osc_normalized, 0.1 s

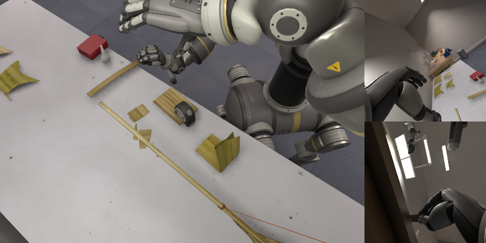R 632 -101 767, 95 24 18, -21 12 97, 0, tips 13 34 104, 18 42 105, 3 42 105, -10 38 102, -23 40 92. L 572 273 1206, 37 -26 -89, -74 50 -45, 66, tips 12 0 104, 18 -79 105, 4 -78 106, -11 -79 102, -23 -80 90. Camera 578 566 1466, -8 -48 -87, -99 14 1

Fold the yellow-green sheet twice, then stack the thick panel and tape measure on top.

[0.001, 0.000, -0.023, -0.001, 0.017, -0.018, 1.00, -0.001, -0.024, 0.021, 0.004, 0.013, 0.010, 0.000, 0.000, 0.000, 0.000, 0.000, 0.000, 0.000, 0.000, 0.000, 0.000, 0.000, 0.000, 0.000, 0.000, 0.000, -0.64, 0.000, 0.000, 0.000, 0.000, 0.000, 0.000, 0.000, 0.000, 0.000, 0.000, 0.000, 0.000, 0.000, 0.000, 0.000]
